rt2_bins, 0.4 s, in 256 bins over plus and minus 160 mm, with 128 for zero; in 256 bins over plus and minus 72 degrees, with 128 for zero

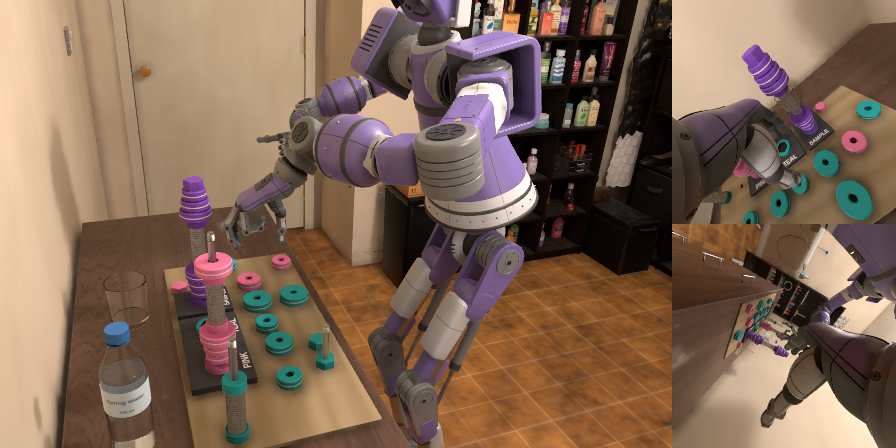R 328 -352 204, 94 30 -15, -30 95 0, 96, tips 15 -12 123, 21 106 124, 4 106 125, -13 107 122. L 471 143 178, 0 0 -100, -99 13 0, 65, tips 15 -7 124, 24 -86 126, 6 -87 125, -10 -40 66. Base. Camera 666 1133 677, -30 -85 -42, -95 32 3

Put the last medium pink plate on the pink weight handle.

0 128 128 128 128 128 128 0 128 128 128 128 128 128 128 128 128 128 128 128 124 78 75 127 128 123 83 128 128 128 128 128 128 128 128 128 128 128 128 128 128 128
